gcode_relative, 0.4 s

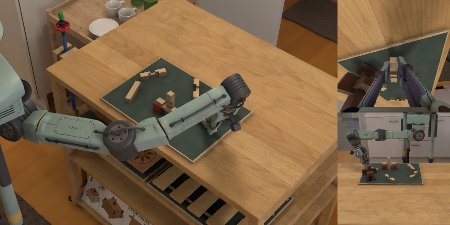R 758 -327 57, 5 36 -93, -99 13 0, 19. Base. Camera -163 -1250 1380, 44 56 -70, 79 -61 1

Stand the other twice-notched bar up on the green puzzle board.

G91 G1 X3.5 Y23.1 Z36.1 A-24.4 B3.3 C0.0 S10.2
